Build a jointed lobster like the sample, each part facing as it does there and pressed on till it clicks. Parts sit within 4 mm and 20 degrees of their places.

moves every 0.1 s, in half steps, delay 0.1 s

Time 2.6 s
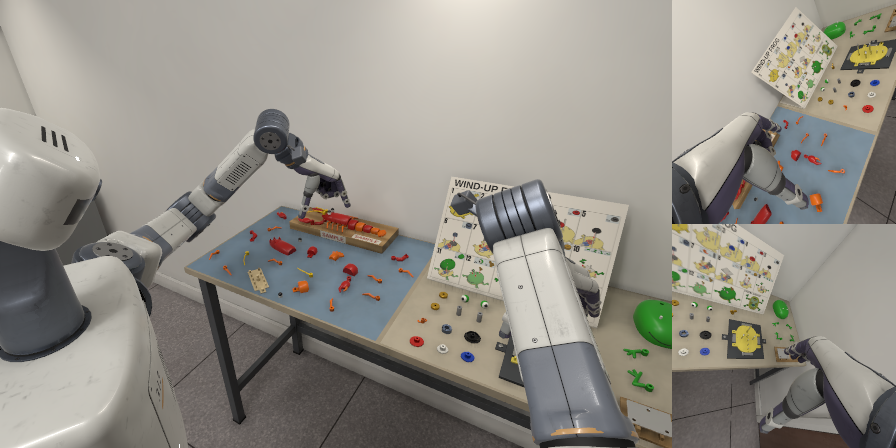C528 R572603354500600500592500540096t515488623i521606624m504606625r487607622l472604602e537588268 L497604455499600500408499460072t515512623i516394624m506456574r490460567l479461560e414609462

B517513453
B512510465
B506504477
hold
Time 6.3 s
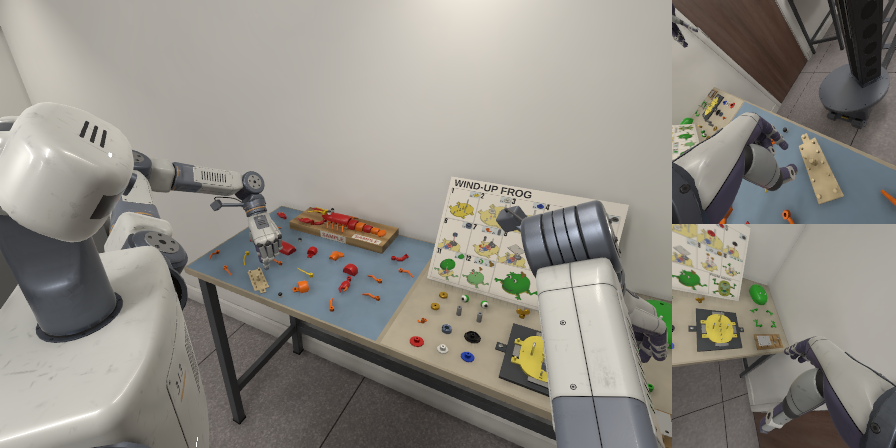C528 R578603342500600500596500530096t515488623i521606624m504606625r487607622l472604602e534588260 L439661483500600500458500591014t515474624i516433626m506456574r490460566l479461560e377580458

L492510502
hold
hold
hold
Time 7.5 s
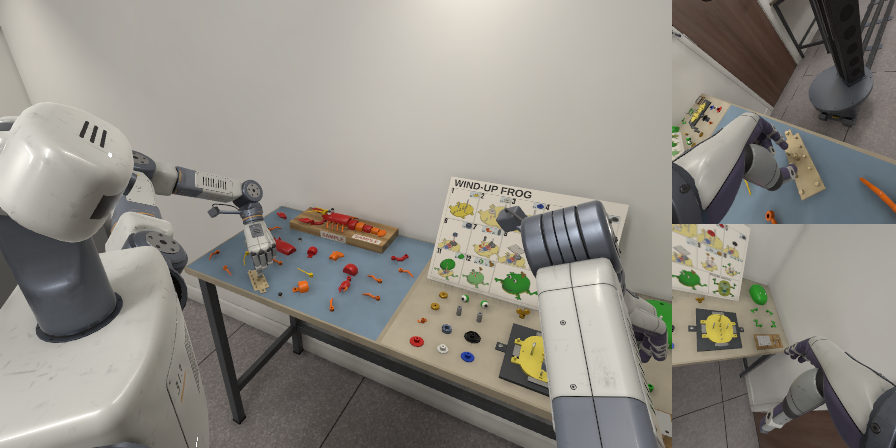C528 R578603342500600500596500530096t515488623i521606624m504606625r487607622l472604602e534588260 L437666482500600500460500592014t515474624i516433626m506456574r490460566l479461560e378581458

L497512497
L498512499
L499514498
L500512500502500499500
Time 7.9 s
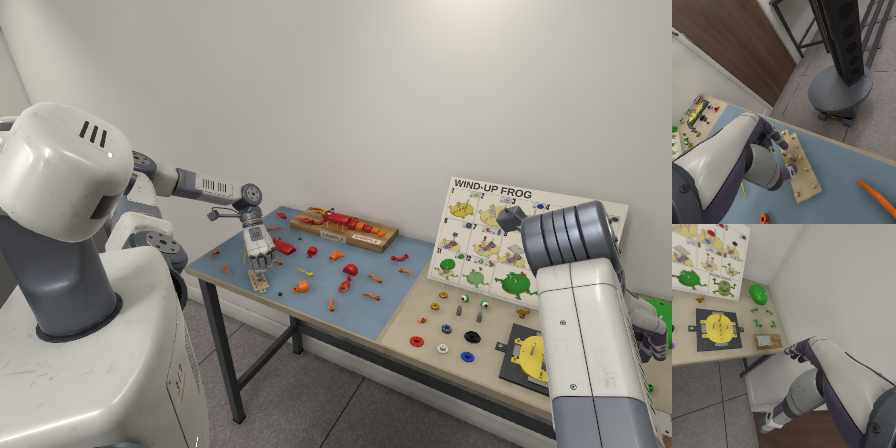C528 R578603342500600500596500530096t515488623i521606624m504606625r487607622l472604602e534588260 L436668481500600500460500592014t515474624i516433626m506456574r490460566l479461560e378581459

L500512500
L500512500
L500514500
L500514500
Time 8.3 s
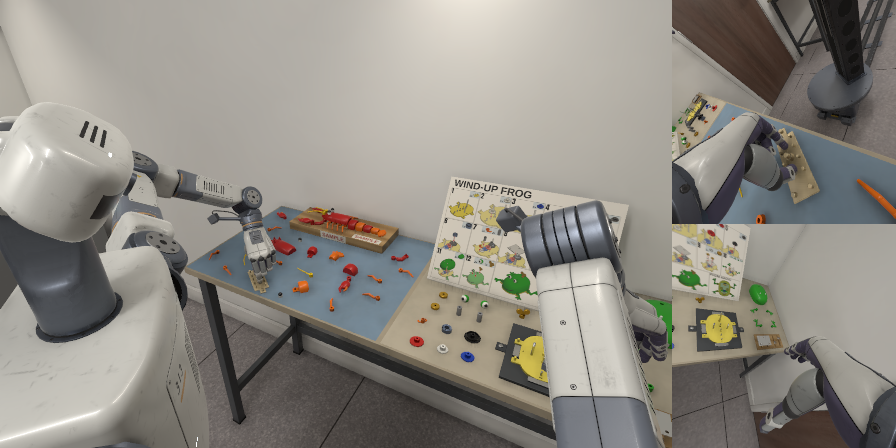C528 R578603341500600500596500530096t515488623i521606624m504606625r487607622l472604602e534588260 L436670481500600500460500592014t515474624i516434625m506456574r490460566l479461560e378582459

L500500500
Li499499500
Li499498500
hold
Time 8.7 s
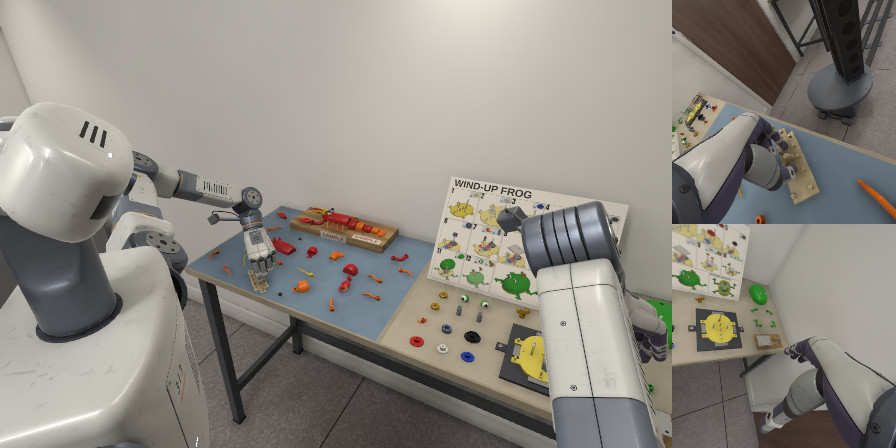C528 R578603342500600500596500530096t515488623i521606624m504606625r487607622l472604602e534588260 L436670481500600500460500592014t515474624i515433625m506456575r490460566l479461560e378581459

hold
hold
L501496502
L499494502498500499500t500496500i500504500
hold
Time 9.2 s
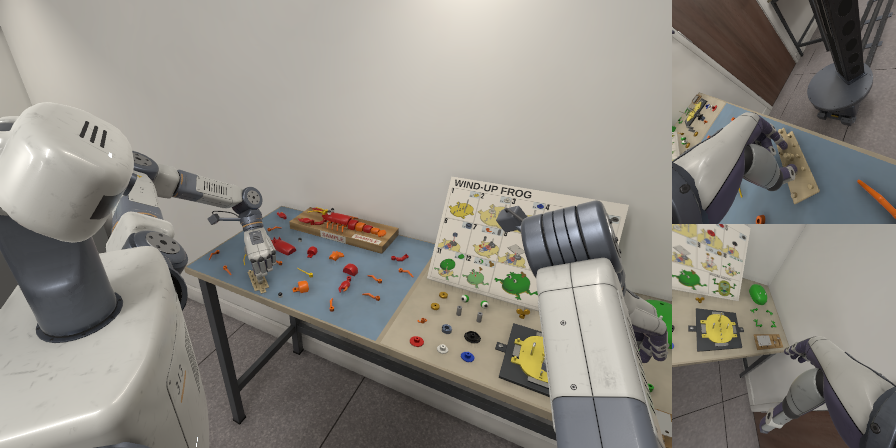C528 R578603342500600500596500530096t515488623i521606624m504606625r487607622l472604602e534588260 L436669481500600500460500592013t515473624i515433625m506456575r490460566l479461560e378581459

Lt500496500i501504500
Lt500496500i501505500
hold
Lt500497500i500504500
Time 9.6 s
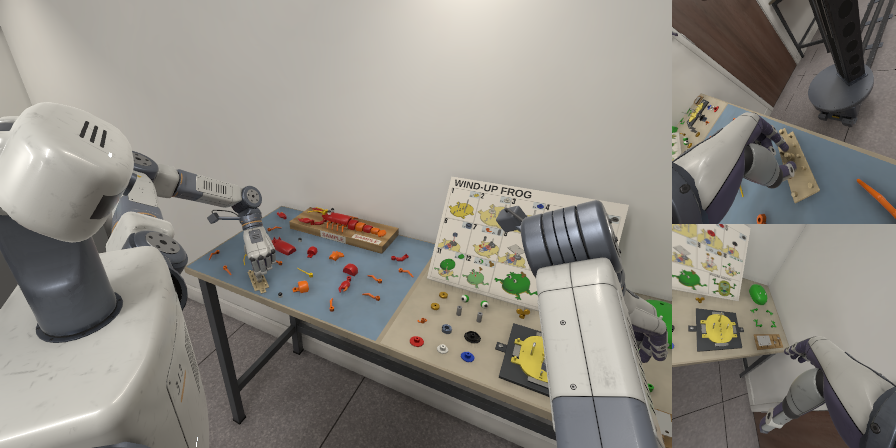C528 R578603342500600500596500530096t515488623i521606624m504606625r487607622l472604602e534588260 L436669481501600499460501592005t515468624i516439625m506456574r490460566l479461560e378581459

Lt500496500i500504500
Li500504500
Lt499496500i500505500
Lt500498499i500502499
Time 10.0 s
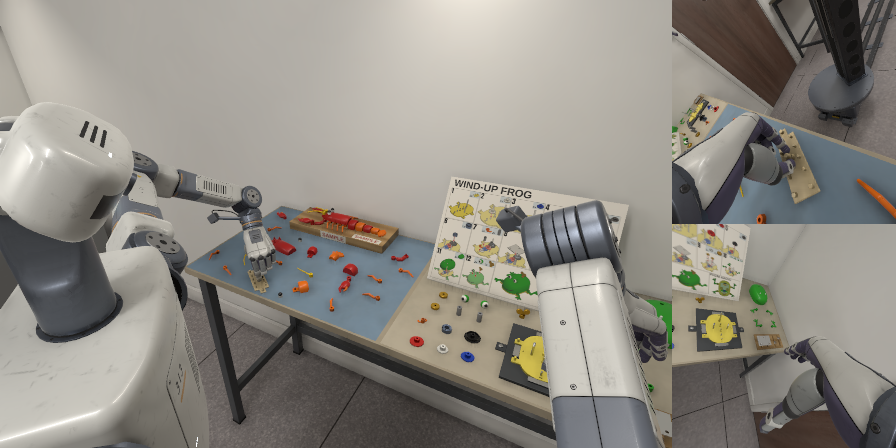C528 R578603342500600500596500530096t515488623i521606624m504606625r487607622l472604602e534588260 L436669481501600499460501592001t515465624i516442626m506456574r490460566l479461560e378581459

L500500500t500494498i501506498m500500498r500500498l500500499
Lt501490497i502510496m500500497r500500497l501500497
L500498500t501493498i501507498m500500497
L500494500m500500497r500500497l501500497
L500488500m500500497r500500497l500500498
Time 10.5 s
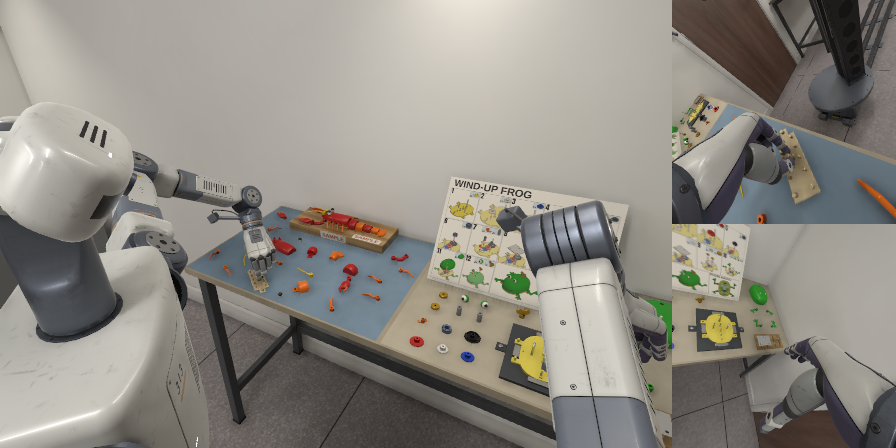C528 R578603342500600500596500530096t515488623i521606624m504606625r487607622l472604602e534588260 L436669481500600499460501592000t515464624i516444625m506456571r490460563l479461557e378581459

L500482500t501493498i501506498m500500497
L500478500t501492498i501507498m500500497r500500497l500499498
L500484500t501491497i501509497m500500497
Lt501490497i502510497m500500497r500499497l500499498
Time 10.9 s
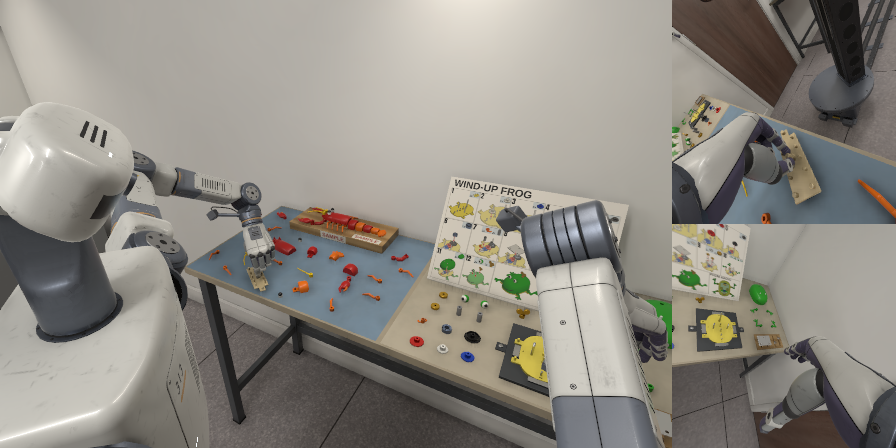C528 R578603342500600500596500530096t515488623i521606624m504606625r487607622l472604602e534588260 L436665481501600500460501592000t515463624i516444625m506456568r491460560l479460554e377580458

Lt501493498i501507498m500500497l500499498
L500500500t501496499i501504499
Lm500500499r499499500l500499500
L504498505500492500500m500500501l500500501
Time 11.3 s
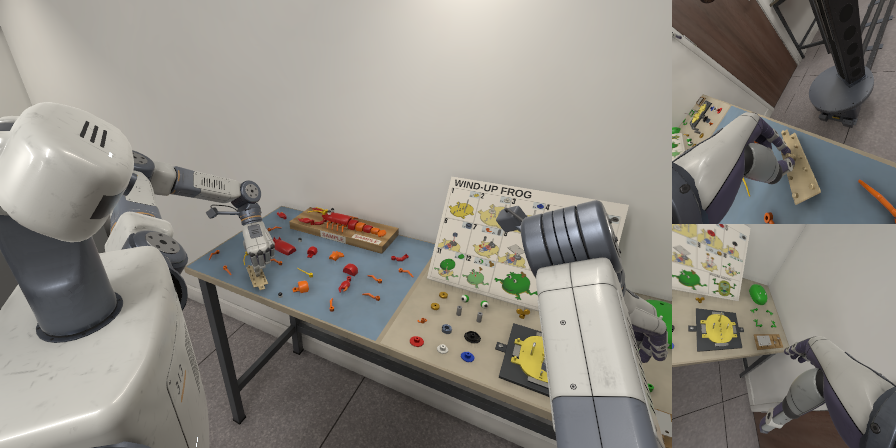C528 R578603342500600500596500530096t515488623i521606624m504606625r487607622l472604602e534588260 L436665481501600499460501592000t516463624i516444625m506456565r491459558l479459552e377580458

L510496520498478501500
L516496535498464499500
L519504544496454499500
L518514541495456497500
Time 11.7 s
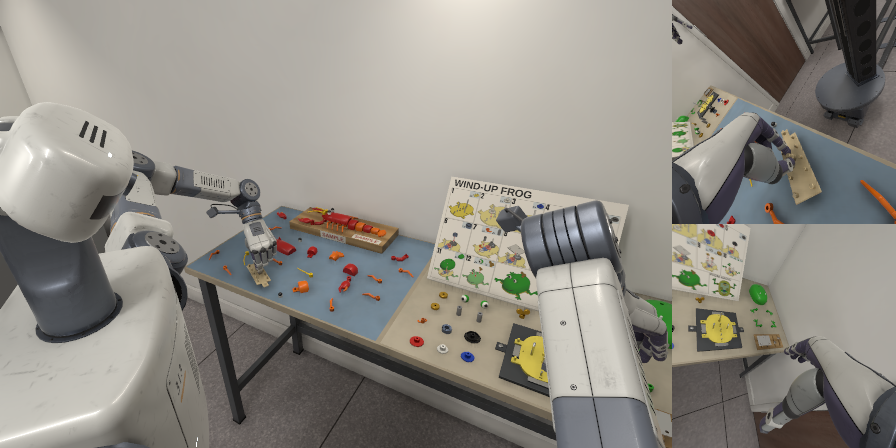C528 R578603342500600500596500530096t515488623i521606624m504606625r487607622l472604602e534588260 L439665486501600498443502582000t516464624i517444626m506456566r490458559l478459553e377581458

L513526532498466499500
L507528519499480498500
L504524507
L501516502
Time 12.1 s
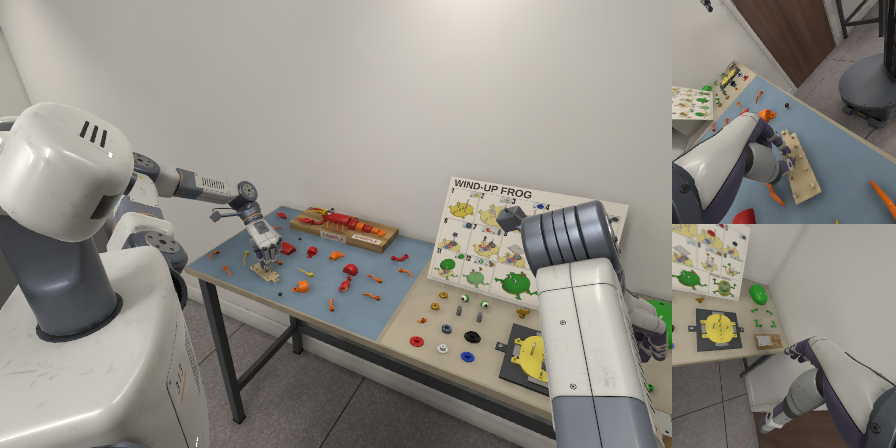C528 R578603342500600500596500530096t515488623i521606624m504606625r487607622l472604602e534588260 L441669491502600496431504572000t516464624i517445625m506456566r490458559l478459553e379583460

L500514500m500500501r500500501
L500514500500500500500t500493498i500505498
Lm500500499r500500499
Lt501493498m500500499r500500499
hold
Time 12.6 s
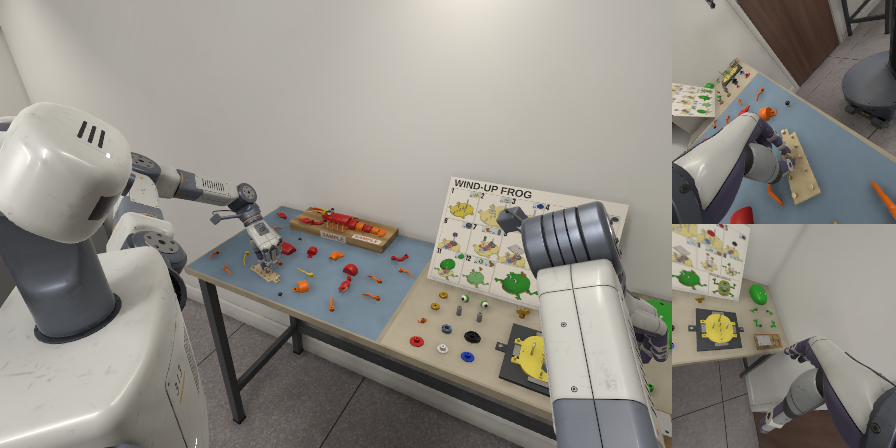C528 R578603341500600500596500530096t515488623i521606624m504606625r487607622l472604602e534588260 L441669491503600497430504571000t516464624i516445625m507456566r490458558l478459553e379583460

Lm500500501
L501502502500500500500r500500501
hold
hold
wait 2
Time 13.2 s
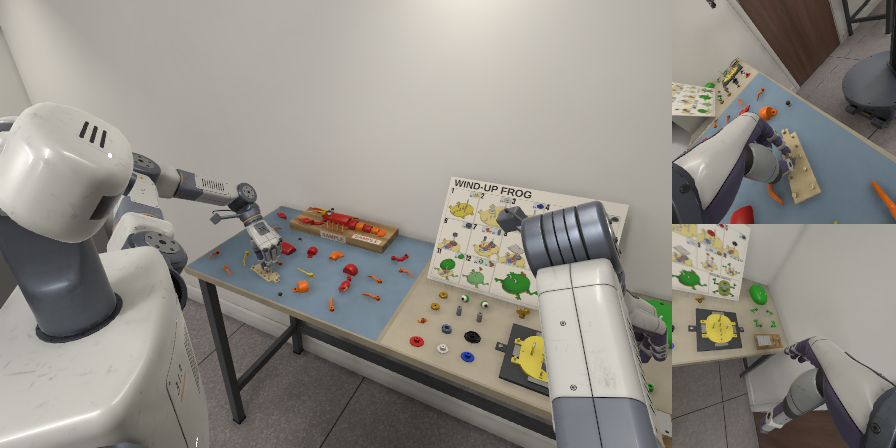C528 R578603341500600500596500530096t515488623i521606624m504606625r487607622l472604602e534588260 L441669491503600497430504571000t516463624i516445625m507456567r490458559l478459553e379583459

L500500500
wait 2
Lt500493498i501507498
L500500500
Lt500491497i501508497m500500499r500499499
Lt501490497i502509497m500500498r500499498l500500499
Lt501489496i502510496m500500497l500499498
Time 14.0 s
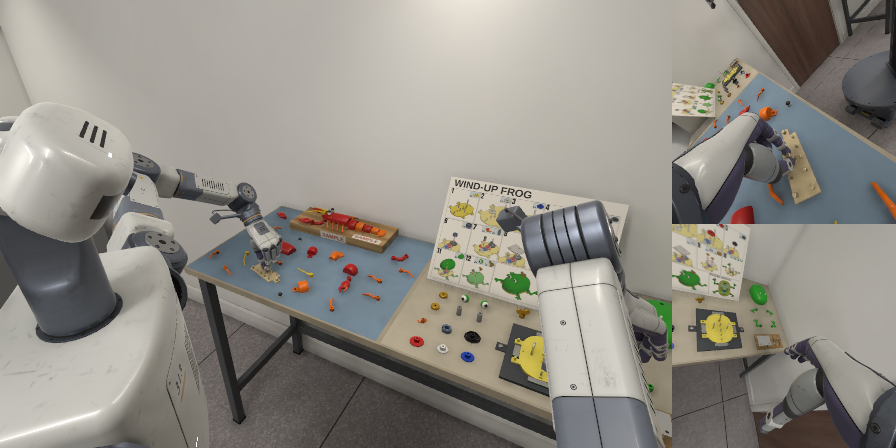C528 R578603342500600500596500530096t515488623i521606624m504606625r487607622l472604602e534588260 L441669491503600497430504571000t516463624i516445625m507456566r490458559l478459553e379583459

Lt501491497i501508497r500500498
Lt500496499i500504499m500500501r499500500l501500500
Lt500501500i500499500r500500501l500501501
Lt500503500i500497500
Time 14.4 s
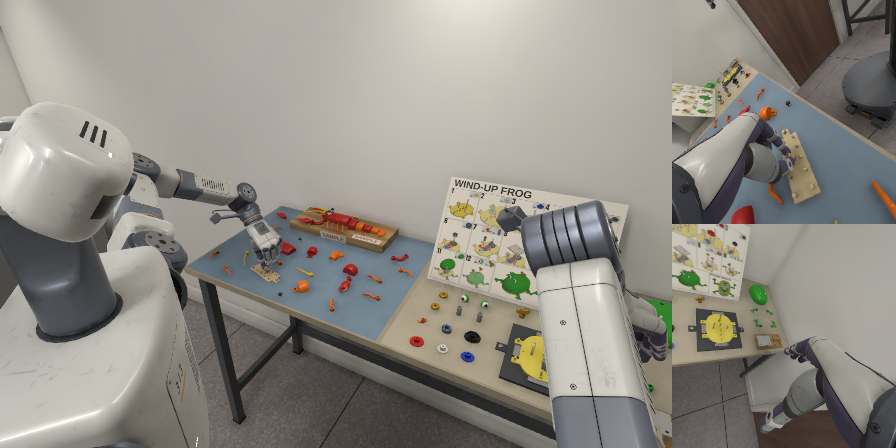C528 R578603342500600500596500530096t515488623i521606624m504606625r487607622l472604602e534588260 L441669491503600497430504571000t515463624i516444625m507456565r490458558l478459552e379583459

Lt500505500i499495500l500500501
Lt500507500i499492500m500501503r500500502l500500502
Lt500505500m500502504r500500503
Lm500501504r500502506l501502503
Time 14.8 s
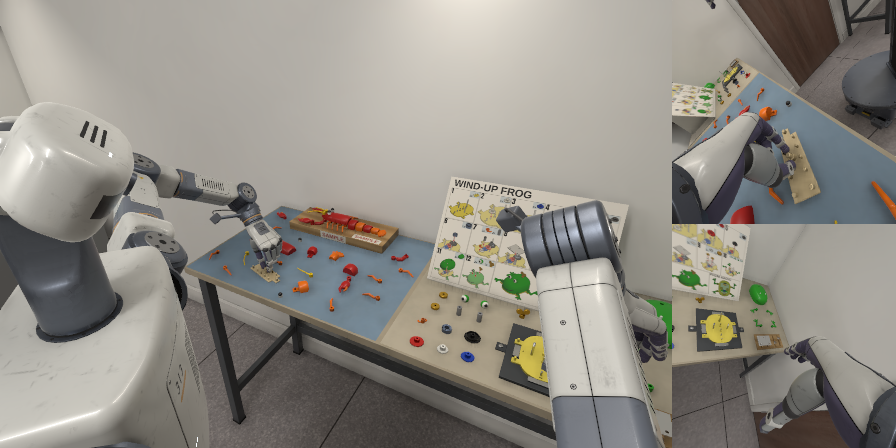C528 R578603342500600500596500530096t515488623i521606624m504606625r487607622l472604602e534588260 L441669491503600497430504571008t515470624i515437625m507457568r490458560l478459554e379583459

Li500499500m500501504l501502503
Lm500500502l501501504
Lm500500502r500500502
L500490500m500499502
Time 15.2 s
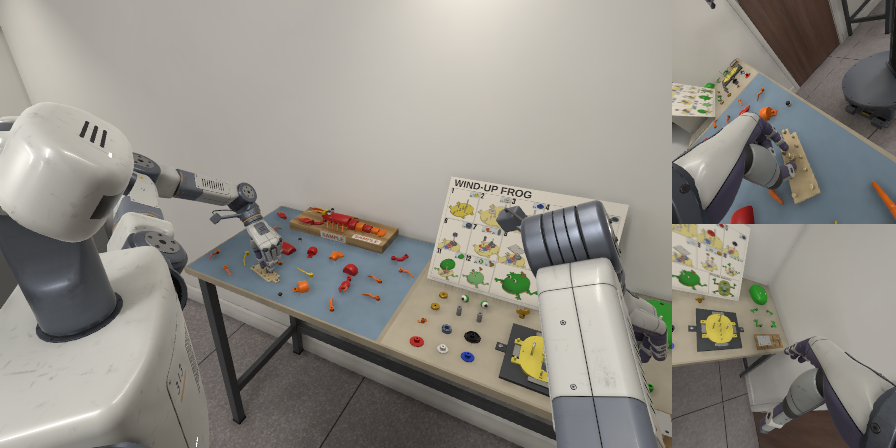C528 R578603342500600500596500530096t515488623i521606624m504606625r487607622l472604602e534588260 L441669491503600497430504571009t515471624i516436625m507457572r490460565l479461558e379583459

L502478499t500505500i500495500r500500501l500500501
L521468500501498502500t500517500i500484500m499499502
L550466500501496502500t500517500i500483500
L590472501501494502500
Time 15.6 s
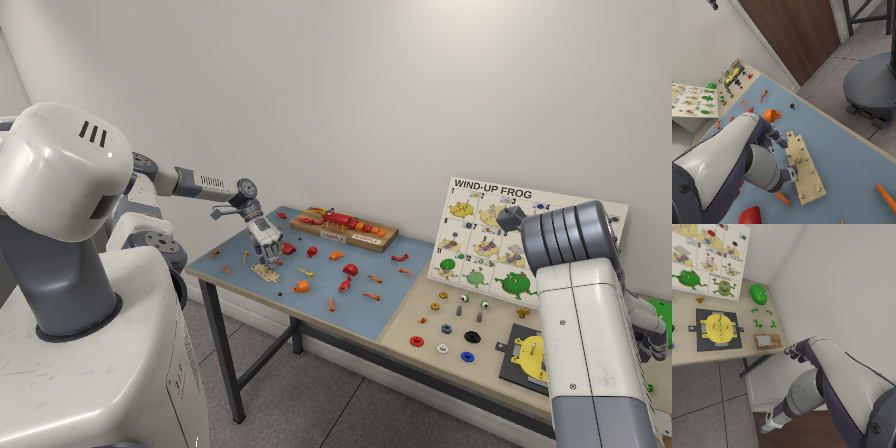C528 R578602341500600500596500530096t515488623i521606624m504606625r487607622l472604602e534588260 L444664491502600497429504570029t515483624i515423625m506456574r490460566l478461559e379582459

L621480502501490502500
L643490504502488501500
L649496505502486501500
L651500504502486501500
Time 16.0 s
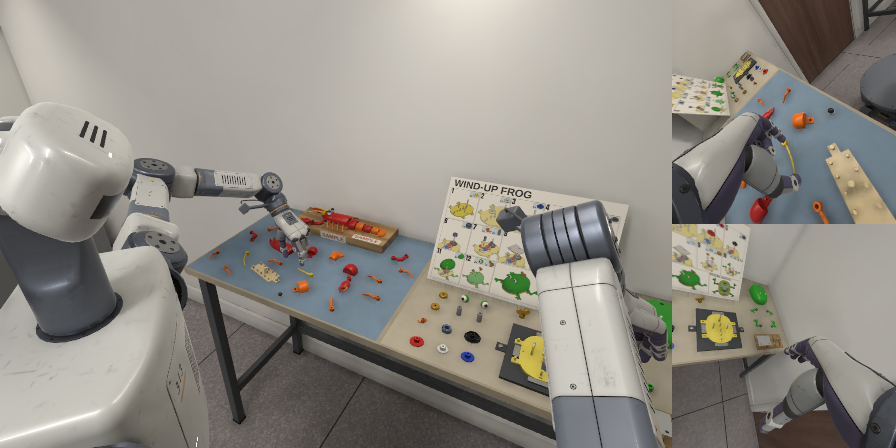C528 R578603342500600500596500530096t515488623i521606624m504606625r487607622l472604602e534588260 L469661491501600498424502565036t515488624i516418625m506456574r490460566l478461559e390591465

L651500502502486501500
L640502501502488501500
L625506501502490501500
L599510503502492501500
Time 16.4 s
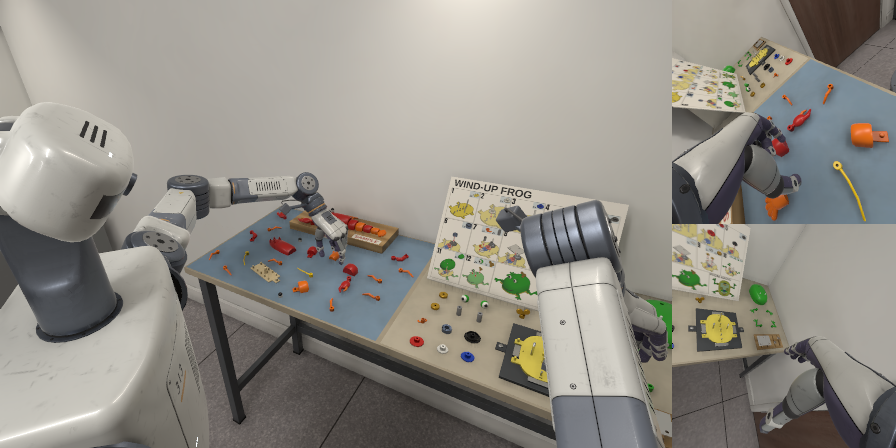C528 R578603342500600500596500530096t515488623i521606624m504606625r487607622l472604602e534588260 L498662491499600499419500559036t515489624i516418625m506456574r490460566l478461559e409602469

L576512503502494499500
L544510502502496499500
hold
hold
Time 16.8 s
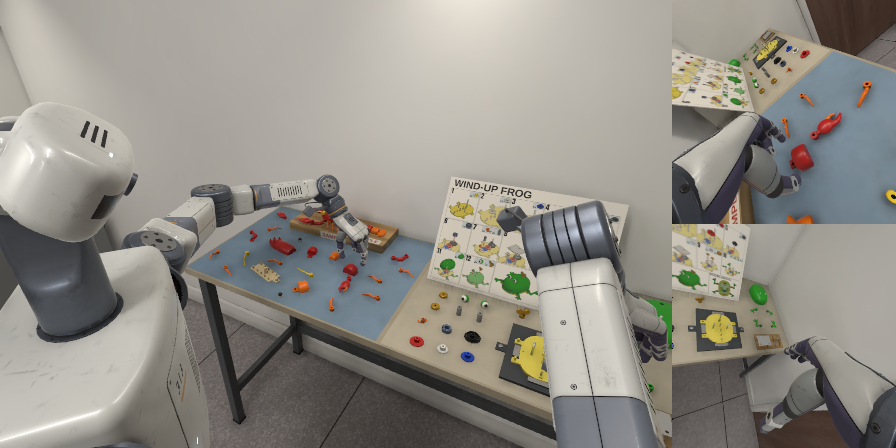C528 R578603342500600500596500530096t515488623i521606624m504606625r487607622l472604602e534588260 L506664491499600500417500556036t515489624i516418625m506456574r490460566l478461559e418607469

hold
hold
L494512493
L490522486
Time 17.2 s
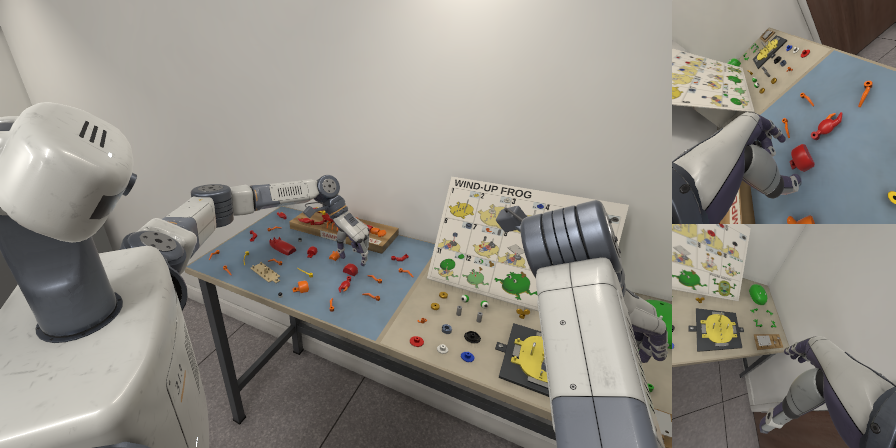C528 R578603342500600500596500530096t515488623i521606624m504606625r487607622l472604602e534588260 L506664491500600500418500557036t515489624i516418625m506456574r490460566l478461559e418606469

L487530485502502499500
L491526490
L494522495
L499518498
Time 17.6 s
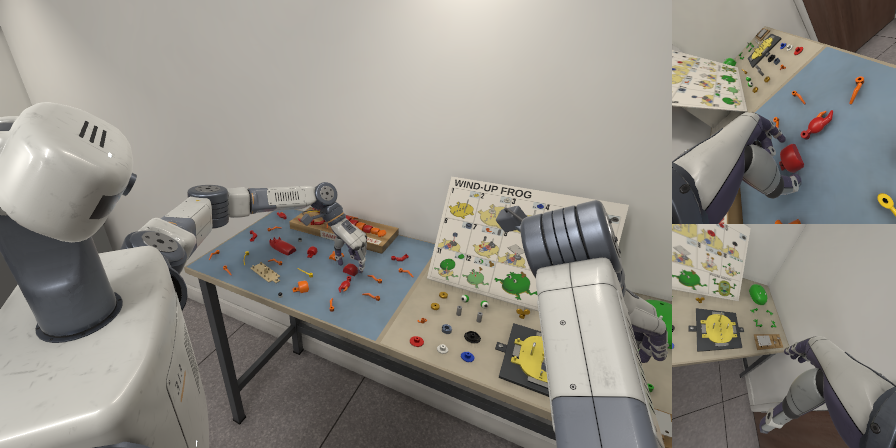C528 R578603342500600500596500530096t515488623i521606624m504606625r487607622l472604602e534588260 L504669489500600501418499557036t515489624i516418625m506456574r490460566l478461559e415607469

hold
hold
hold
Lt500494500i500505500
L500500500
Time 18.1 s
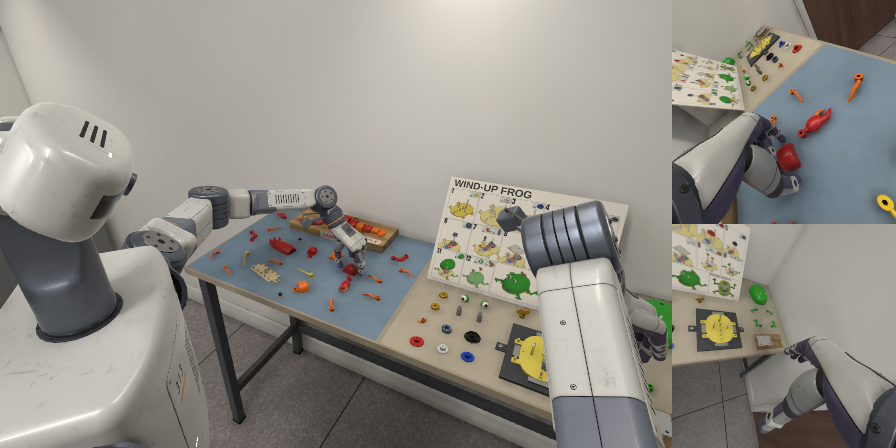C528 R578603342500600500596500530096t515488623i521606624m504606625r487607622l472604602e534588260 L504670489500600501418499557032t515486624i516420625m506456574r490460566l478461559e416607469

Li500505500
Lt500496500i500505500
hold
Lt500497500i500505500
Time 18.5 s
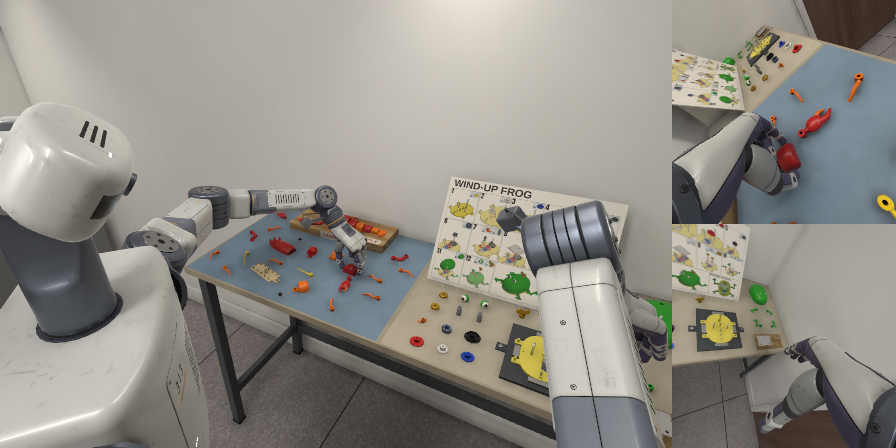C528 R578603342500600500596500530096t515488623i521606624m504606625r487607622l472604602e534588260 L504670489500600501418499557025t515481624i516425625m506456574r490460566l478461559e416607469

Lt499497500i499504500
Li499501500
Lt500498500i500502500
Lt501494500i501507499m500500497r500500497l501499498
L500498500
L500492500t501493499i501508498m500500497r500500497l501500497
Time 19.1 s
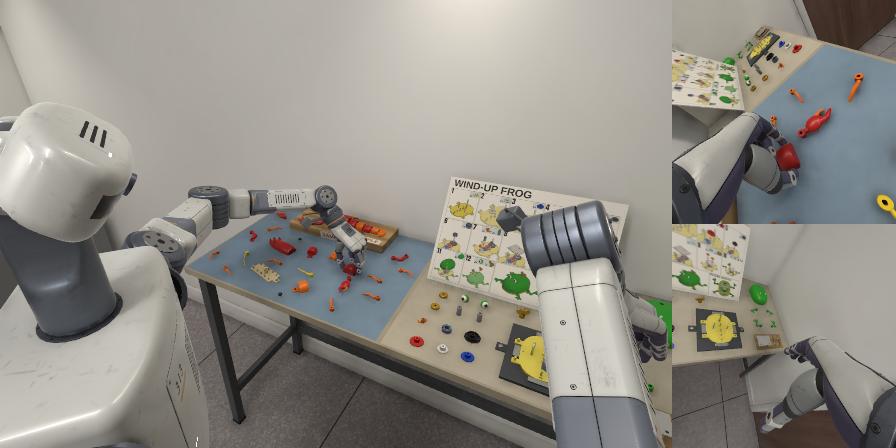C528 R578603342500600500596500530096t515488623i521606624m504606625r487607622l472604602e534588260 L504670489500600501418499557023t515480625i515428625m506456572r490460564l479460558e416607469

L500484500t501492499i501508499m500500497r500500497l500500498
L500478500i500508499m500500497l500500498
L500480500m500500497r500500497l500500498
L500488500m501500497r500500497l500499498
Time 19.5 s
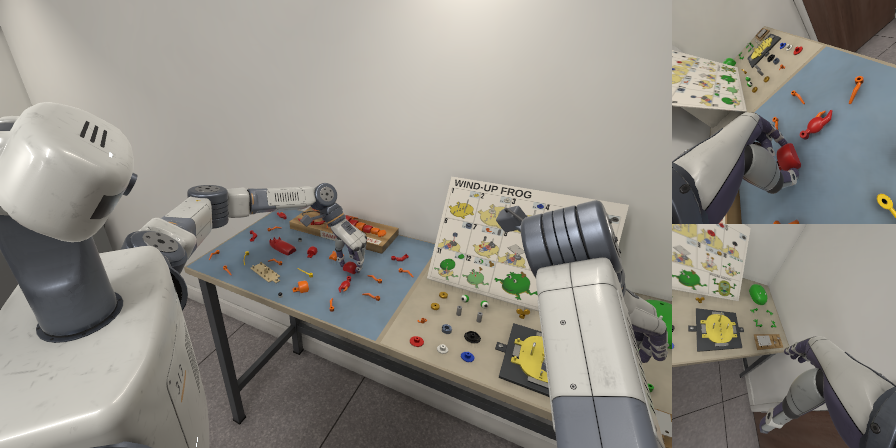C528 R578603342500600500596500530096t515488623i521606624m504606625r487607622l472604602e534588260 L504667489500600501418499557023t515480625i515428626m506456569r490460561l479460555e415606469

hold
Lm500500497r500499498l500499498
hold
L498498499499502498500
L484494496499516498500t500492499m500499499r500499499e496490501
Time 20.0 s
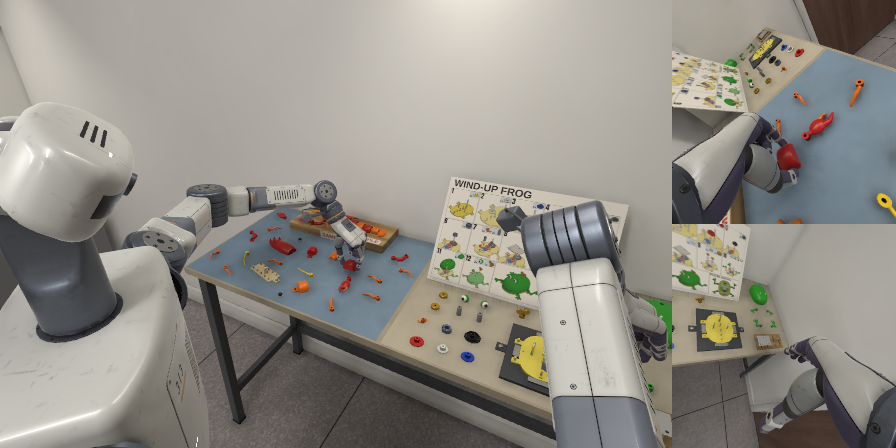C528 R578603342500600500596500530096t515488623i521606624m504606625r487607622l472604602e534588260 L504667489500600501418499557023t515480625i515428626m506456565r490459558l478459553e415606469

L465490494500534500500
L443490490500554500500
L427492486502568499500
L418494484502578499500
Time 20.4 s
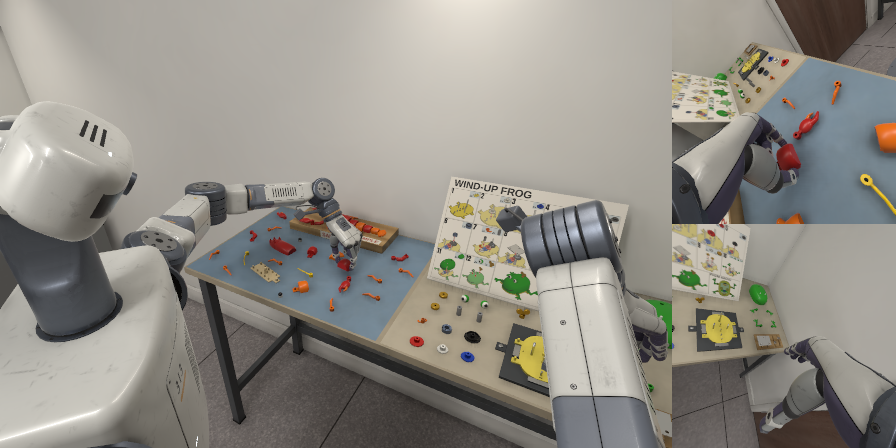C528 R578603342500600500596500530096t515488623i521606624m504606625r487607622l472604602e534588260 L495665487501600501439500579023t515480625i515428626m506455564r490458557l478459552e413605469

L416496483502582499500
L413498481500584500500
L413500481500584500500
L411500482500584500500
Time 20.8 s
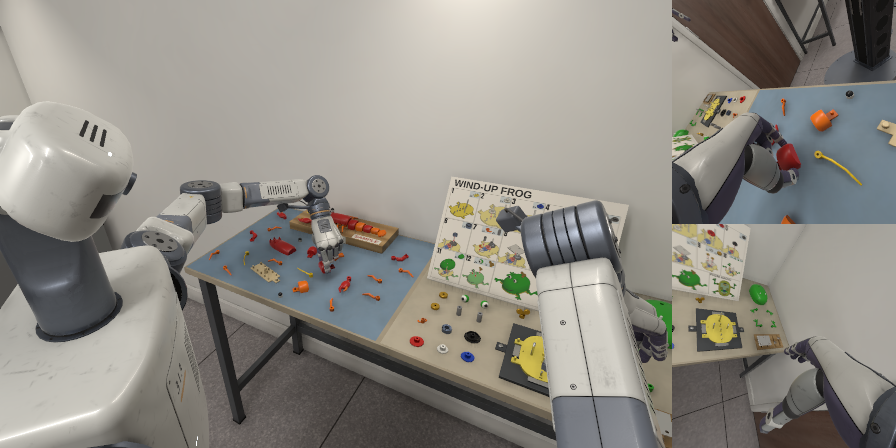C528 R578603342500600500596500530096t515488623i521606624m504606625r487607622l472604602e534588260 L481664484503600501481499598023t515480625i515428626m506455564r490458557l478459552e410603469

L411502482500584500500
L412504484500584500500
L418506482500582500500
L425506484500574500500
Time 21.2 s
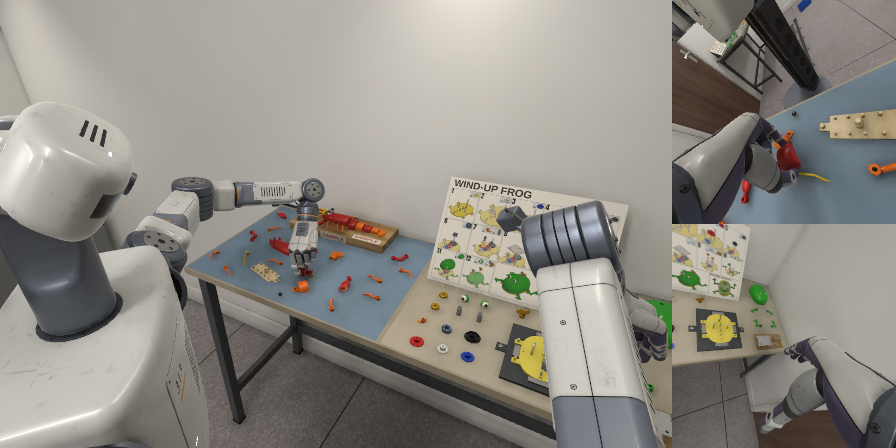C528 R578603342500600500596500530096t515488623i521606624m504606625r487607622l472604602e534588260 L464665481504600500535499594023t515480625i515428626m506455564r490458557l478459552e404600468

L433508486500564500500
L447512490500550500500
L460514493500536500500
L480510497500520500500
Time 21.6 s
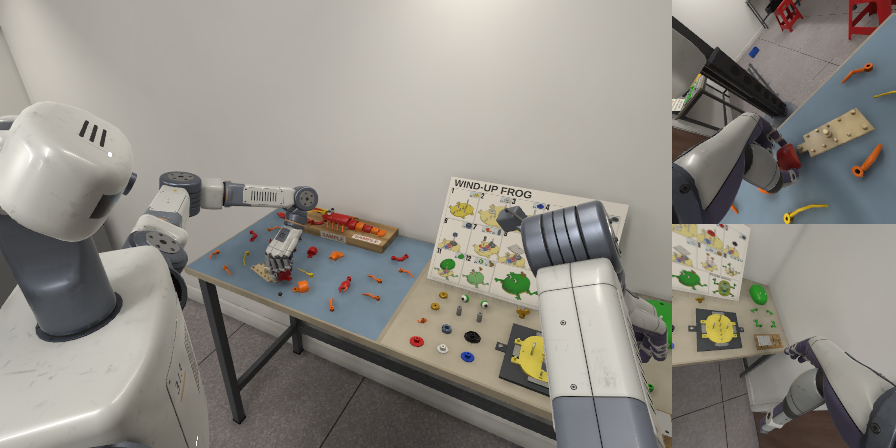C528 R578603342500600500596500530096t515488623i521606624m504606625r487607622l472604602e534588260 L452667479505600498570498571023t515480625i515428626m506455564r490458557l478459552e398597467

L493504498
hold
L500500500t499492498
hold
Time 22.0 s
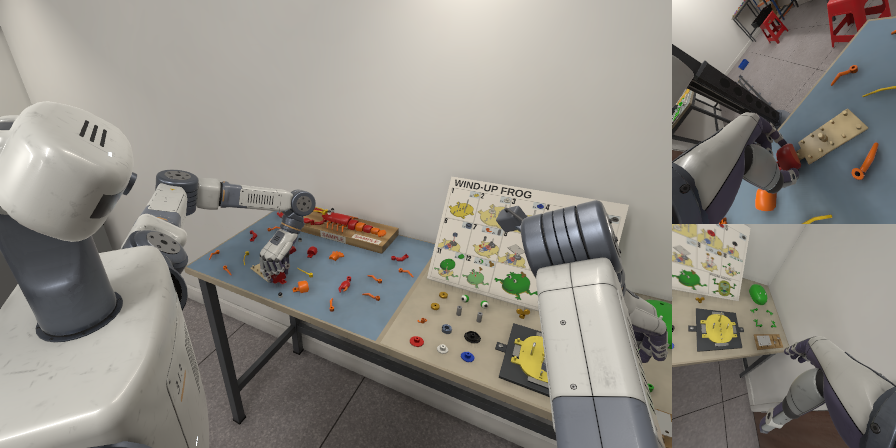C528 R578603342500600500596500530096t515488623i521606624m504606625r487607622l472604602e534588260 L451667479504600498573498568023t515480625i515428626m506455564r490458557l478459552e398596467

L499500502
L495500504502500499500
L493502504
hold
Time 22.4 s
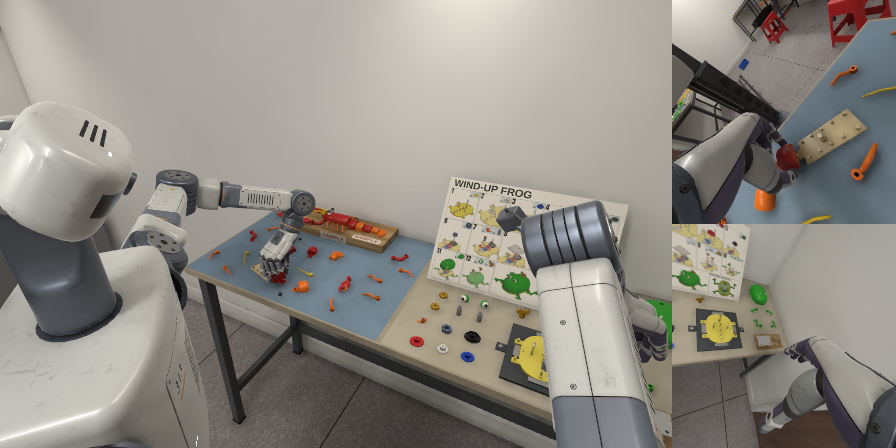C528 R578603342500600500596500530096t515488623i521606624m504606625r487607622l472604602e534588260 L450668479505600499573497568023t514480624i515428626m506455564r490458557l478459552e397596467

L498504501
L500506500
L500510500
L500510500
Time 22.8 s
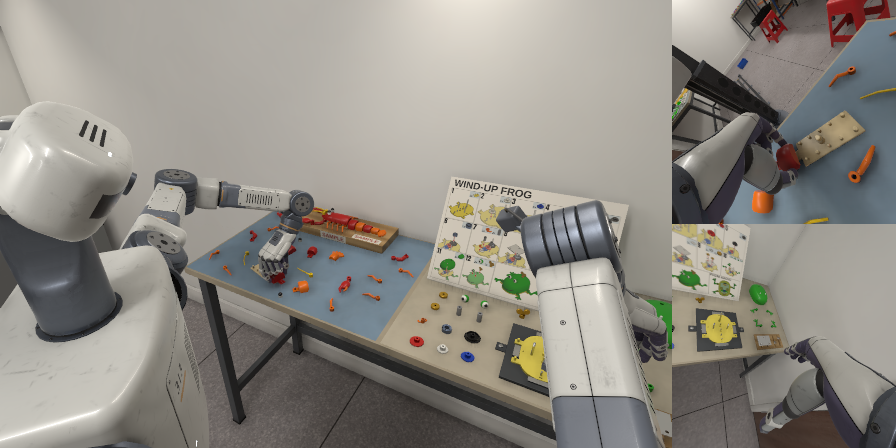C528 R578603342500600500596500530096t515488623i521606624m504606625r487607622l472604602e534588260 L450668479505600499573497568023t514480624i515428626m506455564r490458557l478459552e398596467

L500508500
hold
L500502500
hold
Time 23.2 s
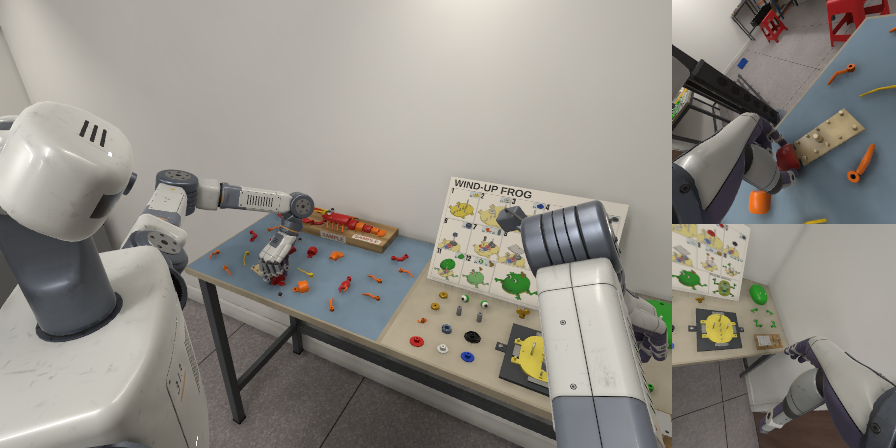C528 R578603342500600500596500530096t515488623i521606624m504606625r487607622l472604602e534588260 L450670479505600499573497568023t514480624i515428626m506455564r490458557l478459552e398596467

hold
Lt501496500i501504500
Lt499500500i500501500
Lt500502500i500498500
Lt500504500i500496500
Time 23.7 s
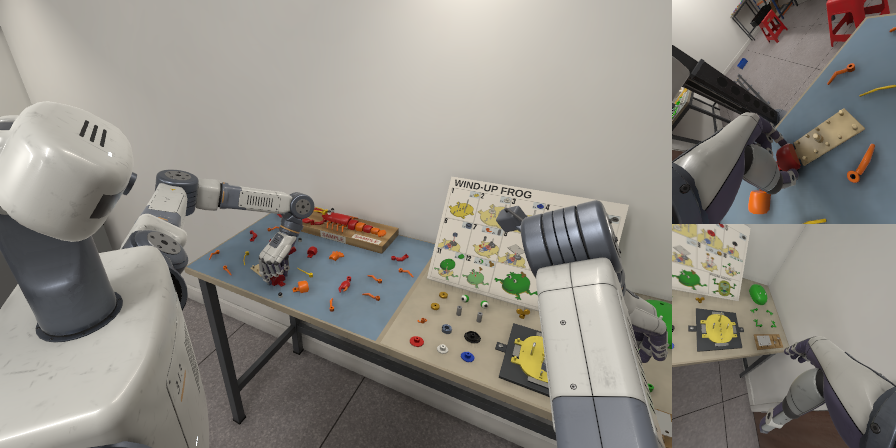C528 R578603342500600500596500530096t515488623i521606624m504606625r487607622l472604602e534588260 L450670479505600499573497568026t513482624i515426626m506455564r490458557l478459552e398596467

Lt501505500i500494500m500501503r500500502l500500502
Lt501503500m500501506r500502503l500500503
Lt501501500m500500506r500501506l500501503
Li501500499m500500506l500500503
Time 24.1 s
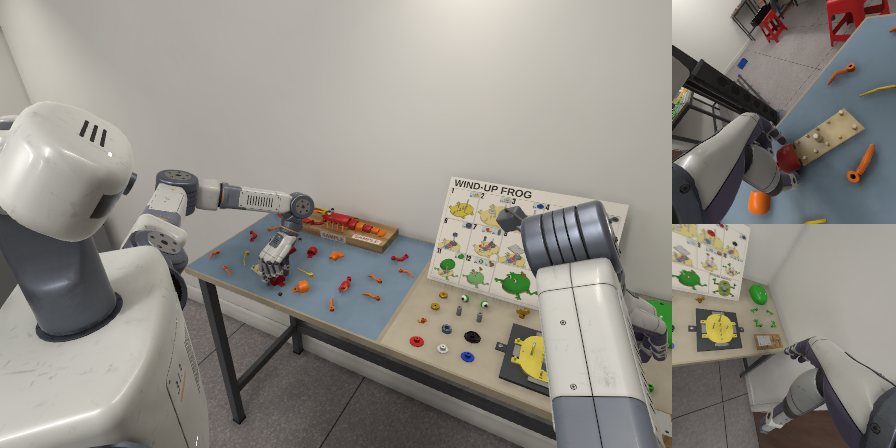C528 R578603342500600500596500530096t515488623i521606624m504606625r487607622l472604602e534588260 L450670479505600499573497568031t514485624i515421626m506456570r490460562l478460555e398596467

Lm500500504r500500504l500500502
Lm500500503l500500502
L500494500m500500502r500500502
L500480500i499500500l501501503
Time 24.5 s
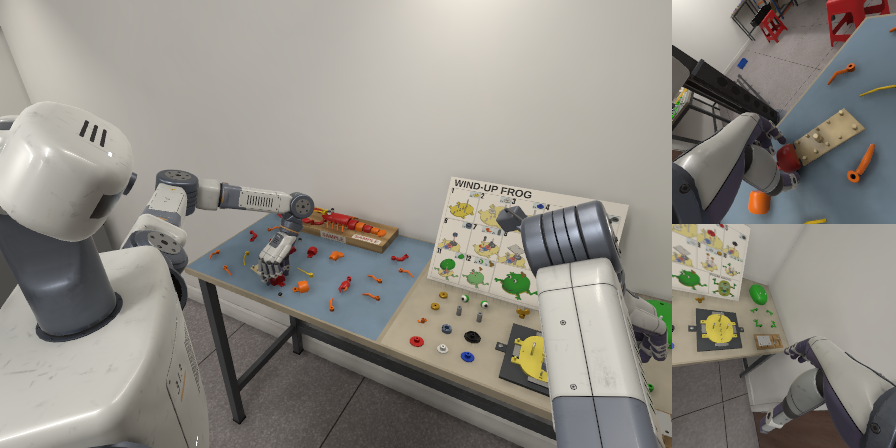C528 R578603342500600500596500530096t515488623i521606624m504606625r487607622l472604602e534588260 L450670479505600499573497568031t515485624i516422625m506456574r490460565l478460558e398596467

L500468500l501501502
L500464500
L506470507505500503500
L519484515510500512500
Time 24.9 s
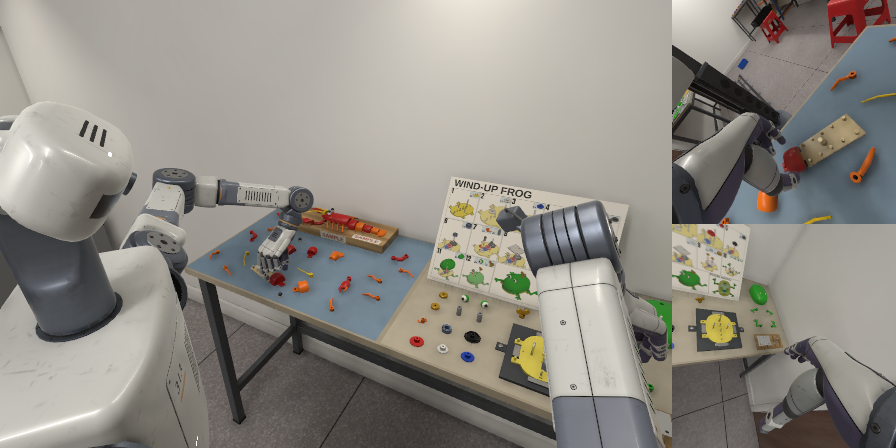C528 R578603342500600500596500530096t515488623i521606624m504606625r487607622l472604602e534588260 L450664480504600500573497568031t515485624i515422625m506456574r490459566l479461559e397595467

L528496523514500519500
L529502523514498521500
L525502522514498519500e548516509
L517500516512500513500e538498508
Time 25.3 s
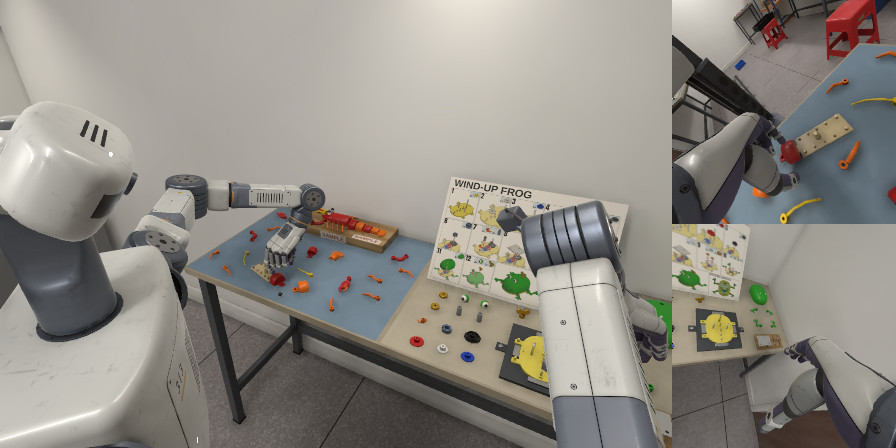C528 R578603342500600500596500530096t515488623i521606624m504606625r487607622l472604602e534588260 L455663485491599509573500569031t515485624i515422625m506456574r490459566l479461559e405601468

L509498510e520488505
L503500503503500503500
hold
hold
